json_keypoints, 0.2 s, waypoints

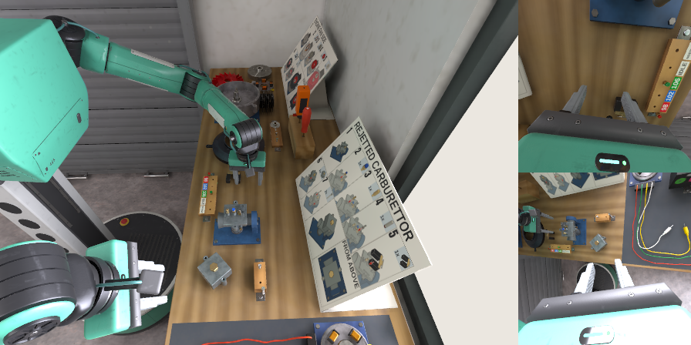R 514 -379 303, 24 35 -90, 29 -92 -28, 39. L 619 59 52, 0 -1 -100, -100 0 0, 67. Base. Camera 694 -529 764, -4 66 -75, 100 6 0
{"right": {"points": [485.5, -421.1, 411.4, 505.9, -352.1, 310.9, 523.0, -405.9, 294.7]}, "left": {"points": [619.9, 60.1, 172.2, 575.9, 59.3, 52.4, 662.9, 59.3, 52.0]}, "base": [0.0, 0.0, 0.000]}

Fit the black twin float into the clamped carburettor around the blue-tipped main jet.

{"right": {"points": [485.5, -421.2, 411.3, 505.9, -352.2, 310.9, 523.1, -405.9, 294.6]}, "left": {"points": [613.3, 63.9, 172.2, 569.3, 63.1, 52.4, 656.3, 63.1, 52.1]}, "base": [0.0, -0.1, 0.001]}
